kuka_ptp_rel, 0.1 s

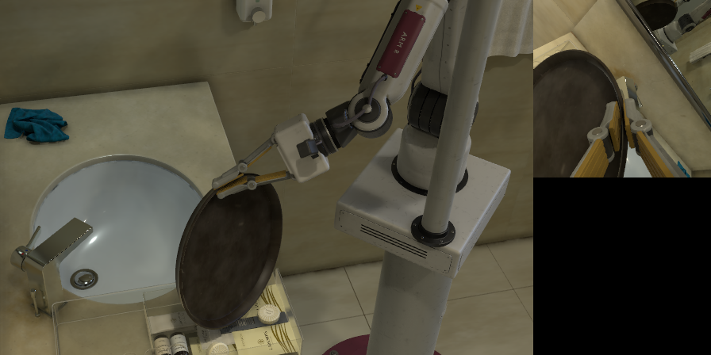R joints -86 5 128 -100 39 -118, 225 511 1118, 66 60 -45, 59 -5 80, 6. Camera -396 1473 2131, 37 -66 -65, -86 -51 4

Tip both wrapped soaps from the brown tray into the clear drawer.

PTP_REL {A1 -0.02, A2 -0.05, A3 0.05, A4 -0.19, A5 -0.06, A6 0.03}
GRIP(0.4)
